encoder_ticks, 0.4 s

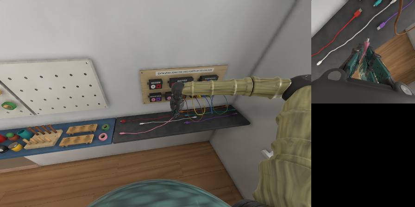R joints 108 53 66 121 -91 -78 118, 647 -228 874, 8 -7 -99, -79 -61 -2, 11. Torso joints 576. Base. Camera 134 -12 1433, 76 -10 -65, -13 -99 0
3278,2653,2796,3420,1010,1158,3395,11,576,0,0,2048

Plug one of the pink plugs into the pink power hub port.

3300,2654,2814,3427,1016,1150,3198,0,575,0,0,2048
